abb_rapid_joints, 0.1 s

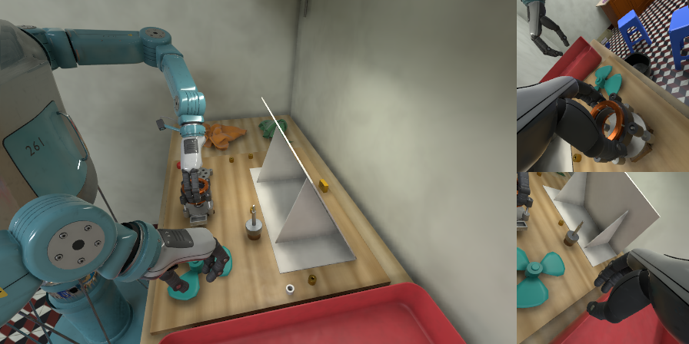R joints 40 80 -41 128 64 -55 26, 429 -308 170, 0 0 -100, 92 39 0, 26, tips 15 26 124, 24 68 126, 6 67 125. L joints 94 28 -109 102 98 -35 -24, 417 3 106, 1 -1 -100, 1 100 -1, 72, tips 16 -5 125, 24 -91 126, 6 -92 125. Torso joints 319. Base. Camera 482 -544 547, 16 79 -60, 98 -20 1
T_ROB_R: MoveAbsJ [40.4,80.4,-41.0,128.0,64.1,-55.3,25.9], vmax, fine, tool0;
T_ROB_R: g_MoveTo 26.1;
T_ROB_R: Set_thumb [15.2,26.3,124.0];
T_ROB_R: Set_index [23.8,67.6,125.5];
T_ROB_R: Set_middle [6.0,67.3,125.2];
T_ROB_L: MoveAbsJ [94.0,27.8,-109.1,102.2,98.1,-34.7,-24.2], vmax, fine, tool0;
T_ROB_L: g_MoveTo 71.5;
T_ROB_L: Set_thumb [16.3,-4.9,124.7];
T_ROB_L: Set_index [24.3,-90.9,125.5];
T_ROB_L: Set_middle [6.3,-91.9,125.3];
Set_torso [318.7];
Set_base [0.0,0.0,0.0];

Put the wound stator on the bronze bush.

T_ROB_R: MoveAbsJ [40.3,80.5,-41.0,128.0,64.1,-55.2,26.0], vmax, fine, tool0;
T_ROB_R: g_MoveTo 25.6;
T_ROB_R: Set_thumb [15.4,26.4,124.0];
T_ROB_L: MoveAbsJ [91.8,27.3,-109.6,100.9,96.6,-33.5,-24.8], vmax, fine, tool0;
T_ROB_L: g_MoveTo 56.8;
T_ROB_L: Set_thumb [17.6,-40.0,120.1];
T_ROB_L: Set_index [23.0,-72.6,124.5];
T_ROB_L: Set_middle [6.2,-75.5,123.3];
Set_base [0.0,-0.1,0.0];
